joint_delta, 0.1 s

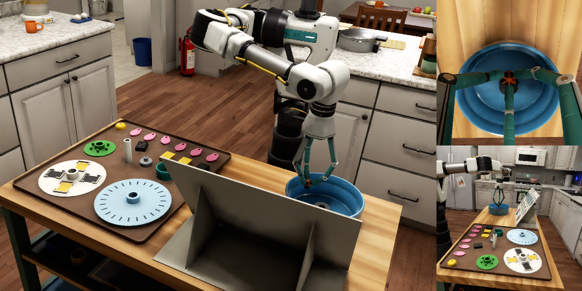R joints 103 0 -102 73 -76 82 106, 492 174 102, -1 -1 -100, -83 56 0, 19, tips 0 -16 198, 13 7 199, -14 8 199. Torso joints 345. Base. Camera 1444 299 728, -80 -33 -50, -41 91 5

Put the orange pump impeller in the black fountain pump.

R476433492422491487491485t500511497i485492494m514492495 B500500500
